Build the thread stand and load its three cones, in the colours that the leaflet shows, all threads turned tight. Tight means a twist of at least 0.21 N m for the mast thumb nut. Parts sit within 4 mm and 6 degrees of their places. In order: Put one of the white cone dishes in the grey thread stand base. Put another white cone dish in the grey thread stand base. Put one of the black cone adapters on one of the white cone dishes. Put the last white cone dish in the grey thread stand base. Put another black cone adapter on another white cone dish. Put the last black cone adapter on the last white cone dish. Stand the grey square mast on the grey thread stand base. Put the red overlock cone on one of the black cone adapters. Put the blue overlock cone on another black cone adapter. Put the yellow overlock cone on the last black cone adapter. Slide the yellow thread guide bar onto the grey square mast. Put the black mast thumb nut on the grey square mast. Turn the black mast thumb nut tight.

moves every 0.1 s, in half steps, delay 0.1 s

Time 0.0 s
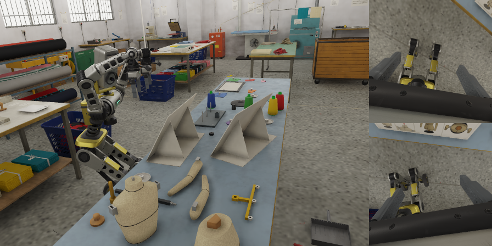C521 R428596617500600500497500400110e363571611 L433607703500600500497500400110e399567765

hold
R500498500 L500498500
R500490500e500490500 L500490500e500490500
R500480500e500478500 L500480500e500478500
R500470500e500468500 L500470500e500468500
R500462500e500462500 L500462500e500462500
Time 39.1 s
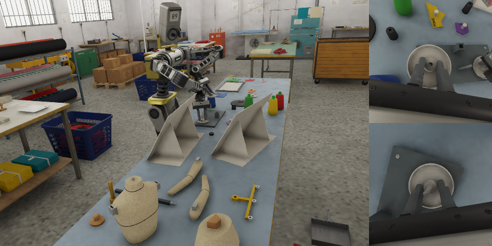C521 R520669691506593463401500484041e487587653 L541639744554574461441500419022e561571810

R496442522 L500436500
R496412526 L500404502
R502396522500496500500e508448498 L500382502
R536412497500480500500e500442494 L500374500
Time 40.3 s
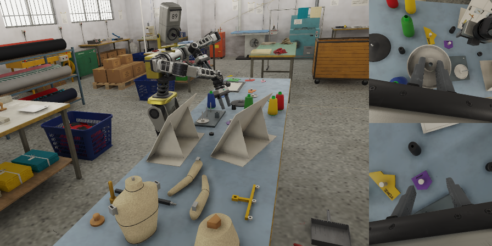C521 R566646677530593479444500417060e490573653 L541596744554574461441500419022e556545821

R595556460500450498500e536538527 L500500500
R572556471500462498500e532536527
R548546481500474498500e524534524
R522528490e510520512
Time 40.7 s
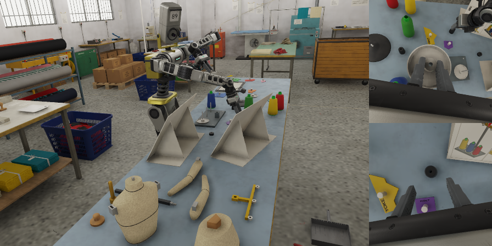C521 R582656670535593489470500405060e497580659 L541596744554574461441500419022e556545821

hold
hold
hold
R514536496
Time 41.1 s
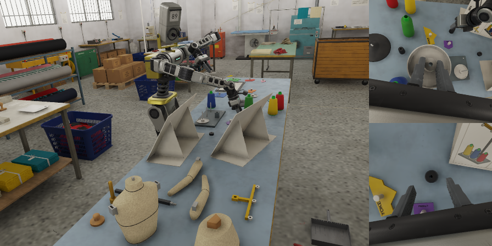C521 R582658669536593490471500404060e497581659 L541596744554574461441500419022e556545821

R526568490
R526568492
R520548494
R510528498
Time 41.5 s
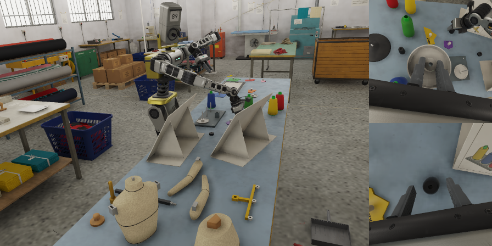C521 R587670668536593490471500404060e502590666 L541596744554574461441500419022e556545821

R504512500
hold
hold
R500500500500500500460
R500500500500500500460
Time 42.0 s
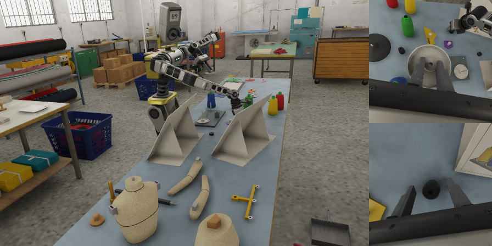C521 R588672668536593490471500404060e503591667 L541596744554574461441500419022e556545821

R500500500500500500460
R500500500500500500490
R500500500500500500490
R500500500500500500490
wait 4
R498472502 L492488474
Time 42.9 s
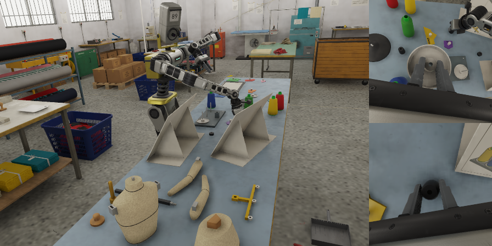C521 R588672668536593490471500404033e503591667 L541596744554574461441500419022e556545821

R492442506500498500500 L479480444
R470420516500490500500e467442455 L467492411502500500500
R445412533500482500500e455436445 L460516391
R433408543500478502500e443434447 L464562405
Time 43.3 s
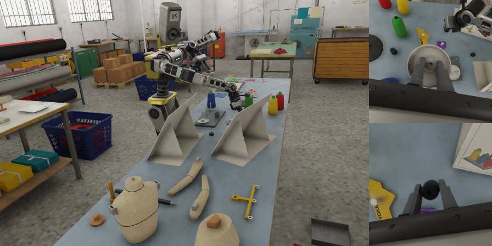C521 R582656672537592492478500402033e496580658 L535596727554575462442501419022e553543801

R429408545500476502500 L475604434
R431408547500478502500 L485628462
R431408547502478502500 L492638478
R431410545502478502500 L494640486
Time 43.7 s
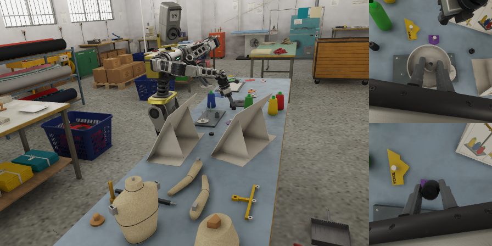C521 R567636681538593498494500400033e484569649 L531621716555574461442501419022e550555784

R433414541500478502500 L494634488
R447432533500482502500 L494610490
R464452525500488502500e478476494 L496578494
R482476514500492500500e488484498 L498542498
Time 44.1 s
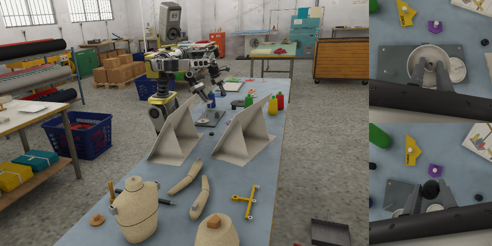C521 R555621688537593503507500400033e475563646 L530645714554574461441500419022e548570777

L500514500
R498500500
hold
L500502500
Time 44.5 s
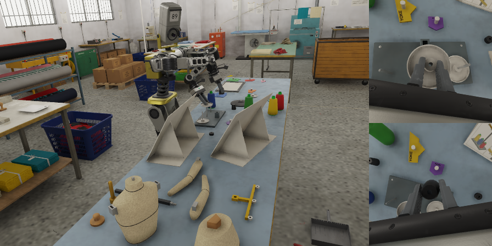C521 R554620689538593503509500400033e474563646 L530646714554574461441500419022e548571776

L500508500
L500516498
L500520498
L500526500
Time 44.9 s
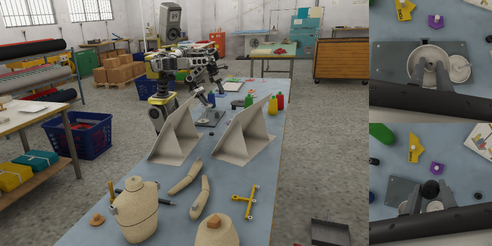C521 R554620689538593503509500400033e475563646 L530649713554574461441500419022e548573776

L500542500
L500560500
L500568500e496566504
L500566500e496570510
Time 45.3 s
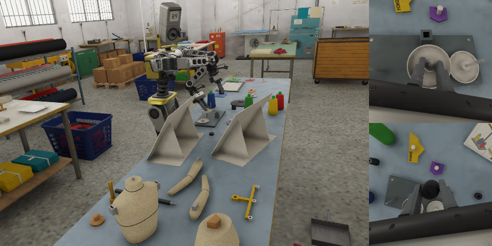C521 R554620689538593503509500400033e475563646 L530661713554574461441501419022e546582775

L500548500e494544504
L500528500e496522502
Le498508500
hold
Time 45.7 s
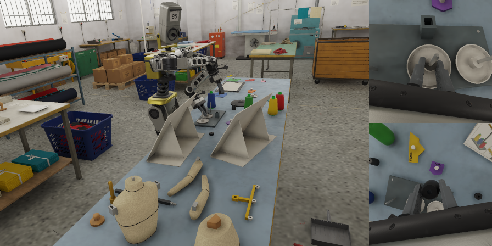C521 R554620689538593503509500400033e475563646 L530668713554574461441500419022e545589776

L500500500
hold
L500500500500500500520
hold
hold
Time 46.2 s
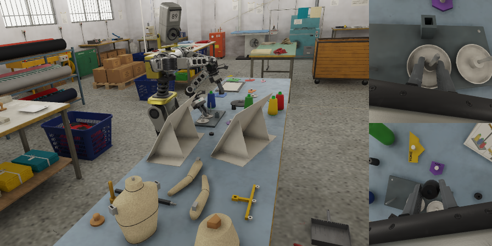C521 R554620689538593503509500400033e475563646 L530668713554574461441500419042e545588776

hold
L498496502
L482476512
L468454523504500504500
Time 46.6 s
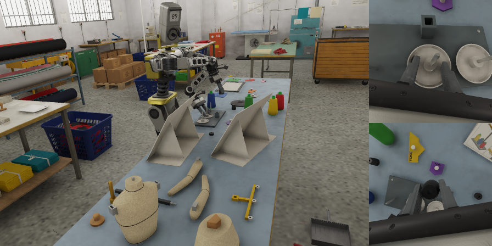C521 R554620689538593503509500400033e475563646 L528666715554574461441500419042e546587776

L472450520516500520500
L482454512529500538500
L492456506535500547500
L498456508537498551500e525476536
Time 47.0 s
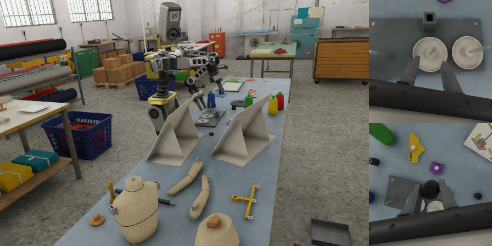C521 R554620689538593503509500400033e475563646 L524656718535591476441501419042e550579780

L508454520539500555500
L523450538539502555503
L545452565529502542500
L565464589514504522500
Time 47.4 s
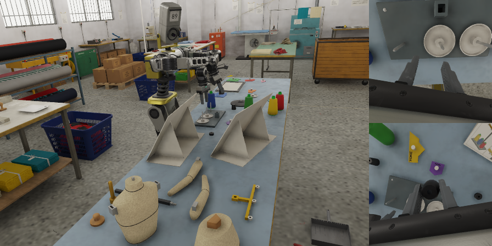C521 R554620689538593503509500400033e475563646 L529645726499600501440500420045e556576791

L580484603498504498500
L586500605486504480500
L588508603477502468500
L586512601473500464500
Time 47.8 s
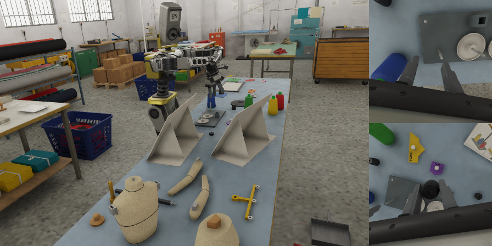C521 R554620689538593503509500400033e474563646 L547644749509599492438500421045e562572820

L586514601473498464500
L588514601477494468500
L592514599482488474500
L594514599486482478500
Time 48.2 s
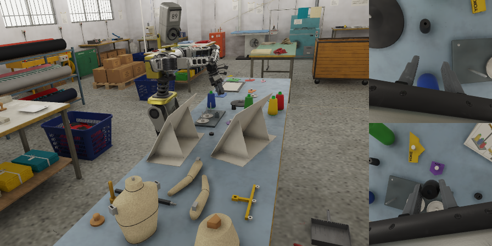C521 R554620689538593503509500400033e474563646 L566647770533591476442500419045e555574852

L596516598490476482500
L598516596496470490500
L602516594500464500500
L601518590502456508500e492494510
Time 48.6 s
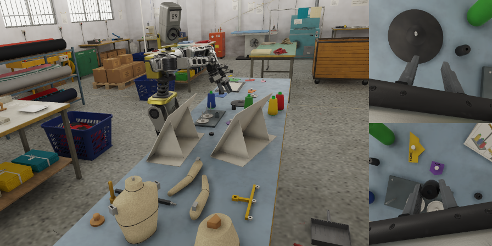C521 R554620689538593503509500400033e474563646 L588650791544588481461500408045e545576866

L603518588504450516500e510490488
L603518584506446520500
L601518584504446520500
L599518584500452516500
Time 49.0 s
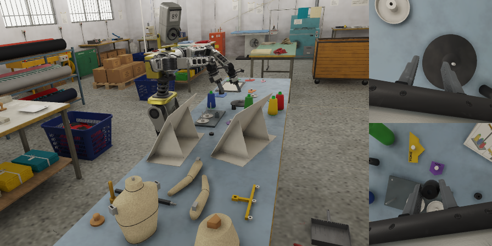C521 R554620689538593503509500400033e475562646 L610654810535594500499500400045e549575862

L597518586500460508500
L591518587500468500500
L575514571502482492500
L553510551504494488500
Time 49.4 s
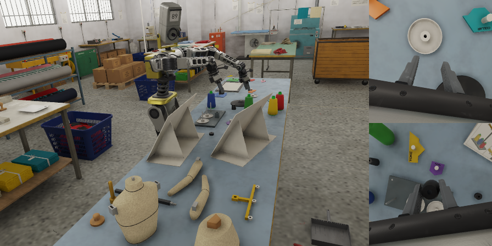C521 R554620689538593503509500400033e475562646 L629658828533594507522500403045e552579855

R500500500 L526506528
hold
hold
L500500500
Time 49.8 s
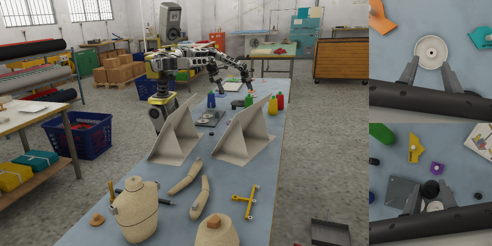C521 R554620689538593503509500400033e475563646 L633659831536593508523500403045e552580855

L504506500
L514534500
L524562502
L526564504
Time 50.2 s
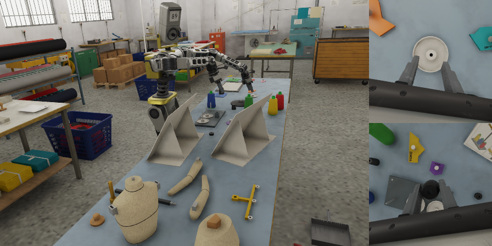C521 R554620689538593503509500400033e475563646 L635666832536593508523500403045e554585850

L520548504
L510526502
L504510500
L502502500
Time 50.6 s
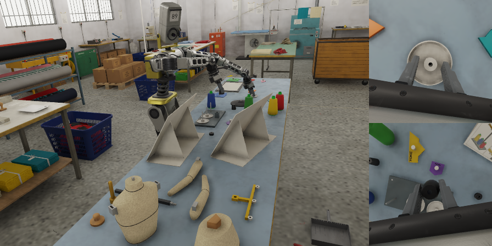C521 R554620689538593503509500400033e475562646 L638673832536593508523500403045e555590844

hold
L500500500500500500460
L500500500500500500460
L500500500500500500464
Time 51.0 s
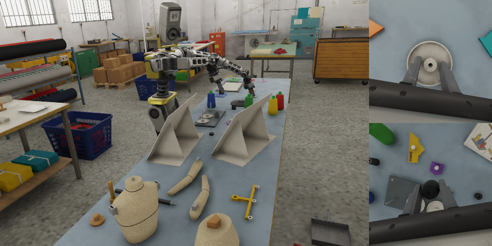C521 R554620689538593503509500400033e475563646 L638673832536593509523500403023e556590844

hold
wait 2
L498470498
L492440492500502500500
L470424474500510500500
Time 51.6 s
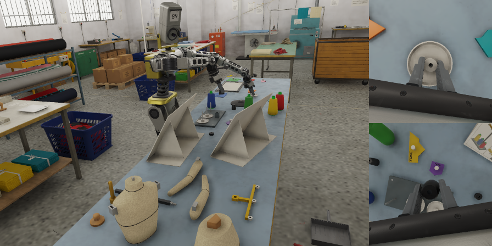C521 R554620689538593503509500400033e475562646 L638666831536593508522500402023e555586848

L449424451500518500500
L437420439500520500500e481444550
L429420433500522502500e481448542
L423426427500526502500
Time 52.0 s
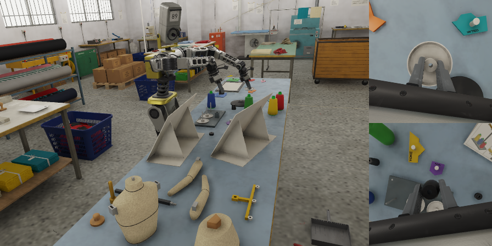C521 R554620689538593503509500400033e475563646 L625649819538593503507500400023e550574859

L419436423500526502500
L417448417500528500500
L413460413500528500500
L409476411500530502500
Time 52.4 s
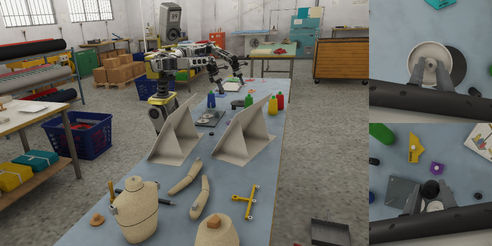C521 R554620689538593503509500400033e475563646 L607637802538592495487500401023e548569863

L407488409500532502500
L405496408500532502500e518492474
L405500408500530500500e523490462
L405502410500530500500e527492452
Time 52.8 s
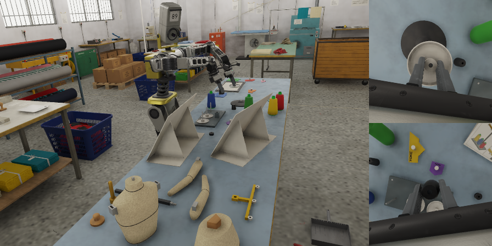C521 R554620689538593503509500400033e475563646 L586636782535593487465501407023e551568857

L405502410500530502500e529496446
L405506410498530502500e531500433
L407512411498530500500e529504422
L407518411500532500500
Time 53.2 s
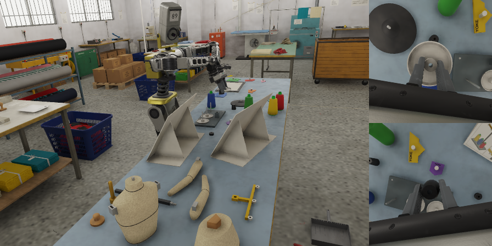C521 R554620689538593503509500400033e475563646 L565637762531593479444500417023e558567843

L407524413500530500500
L409528413498530500500
L413536417498528502500
L429532433500522502500
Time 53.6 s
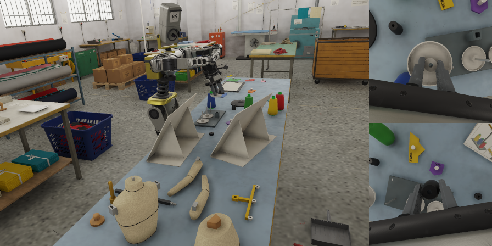C521 R554620689538593503509500400033e475563646 L546644744526593473427500431023e562572821

L447526453500516500500
L472514474498510500500
hold
L500500500
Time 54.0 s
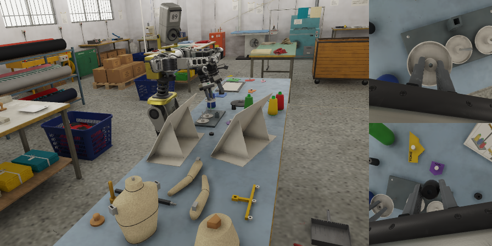C521 R554620689538593503509500400033e475563646 L538647737523593471422500437023e561575812

hold
hold
L502508500
L502516500
L500520500
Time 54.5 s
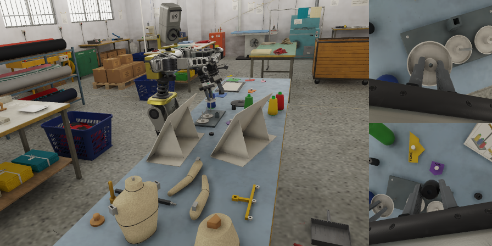C521 R554620689538593503509500400033e475563646 L539648737523593470422500437023e561577812

L500524500
L500540500
L500558500
L500568500
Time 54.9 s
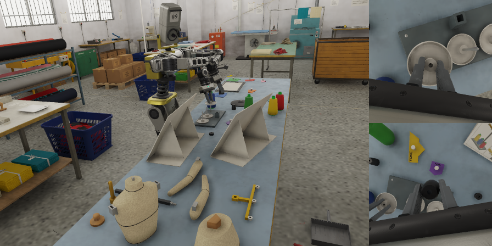C521 R554620689538593503509500400033e475563646 L538656737523593470422500437023e561582811

L500568500
L500550500
L500530500
L500514500
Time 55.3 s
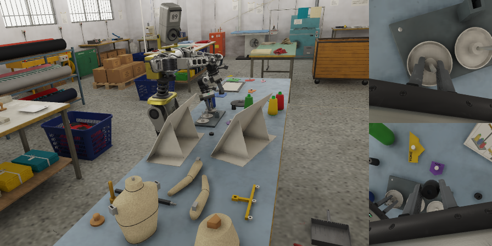C521 R554620689538593503509500400033e475563646 L539668737523593470422500437023e560589810

hold
hold
L500500500500500500519
L498494502
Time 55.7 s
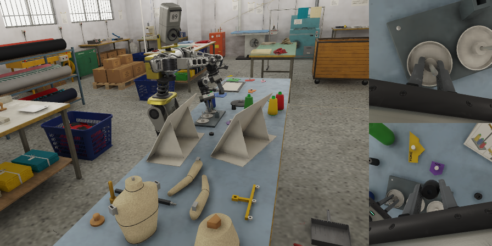C521 R554620689538593503509500400033e475563646 L538669737523593471422500437034e559590810

L492468510
L486434518
L484398522
L494384524500494500500
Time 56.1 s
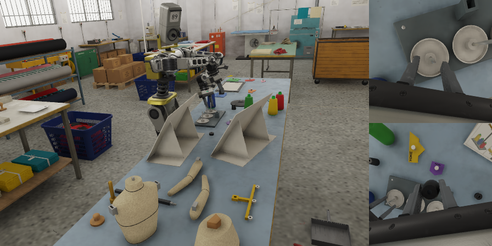C521 R554620689538593503509500400033e475563646 L536656740523593470422500437042e561582813

L544410529500470500500
L599450536502446500500
L629484542502430500500
L635506546500426500518
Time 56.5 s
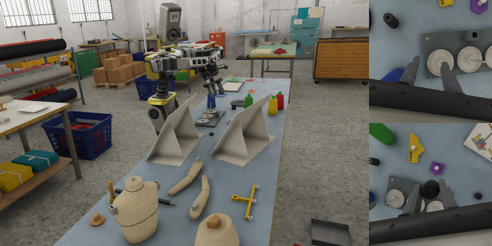C521 R554620689538593503509500400033e474563646 L553643748532593481448500414042e562573823

L627536544500430500500
L613560538500438500500
L580566529502454500500e498532494
L548556517502472500500e498526488
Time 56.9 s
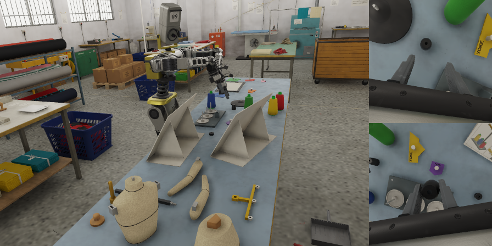C521 R554620689538593503509500400033e475563646 L577653756537593497492500400060e561579826

L522534506500488498500e500512490
L506514502e500508496
Le500500502
hold
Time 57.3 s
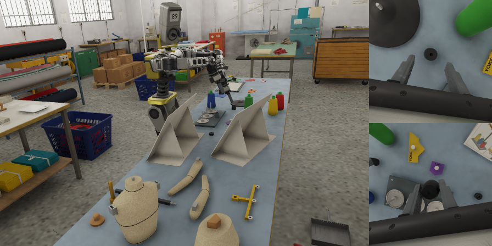C521 R554620689538593503509500400033e475563646 L580658757537593499497500400060e561581825

L502506500
L514534498
L526562498
L526564498
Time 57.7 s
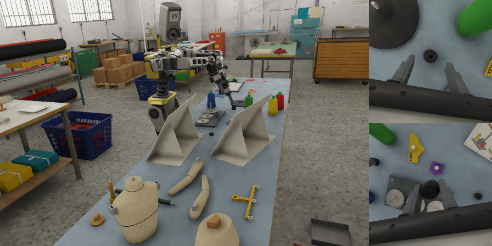C521 R554620689538593503509500400033e475563646 L583665757537593499497500400060e561585823

L520548500
L512526500
L504510500
hold
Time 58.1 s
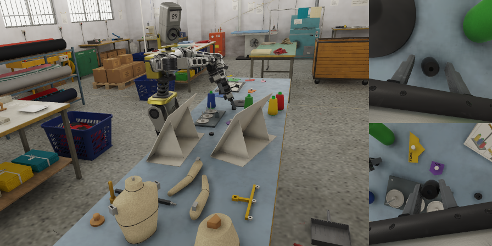C521 R554620689538593503509500400033e475563646 L586672757537593499497500400060e560589822

hold
L500500500500500500460
L500500500500500500460
L500500500500500500460
L500500500500500500490
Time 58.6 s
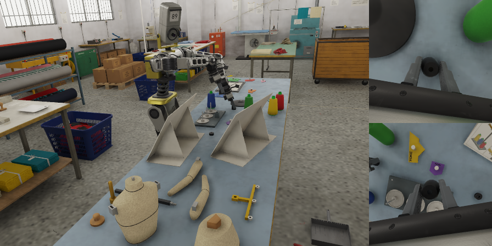C521 R554620689538593503509500400033e475563646 L586672757537593499497500400030e560589822

L500500500500500500490
L500500500500500500490
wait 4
L498472498
L494440496500504500500
L476414488500514500500
